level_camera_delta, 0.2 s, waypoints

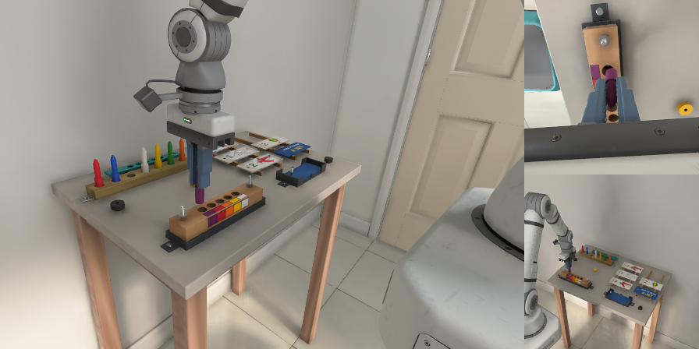R -91 231 479, -2 100 0, -79 -1 62, 11. Base. Camera 1090, 3 41 91, 100 -7 0

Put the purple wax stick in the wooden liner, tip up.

R502502497500501499497 B500500500
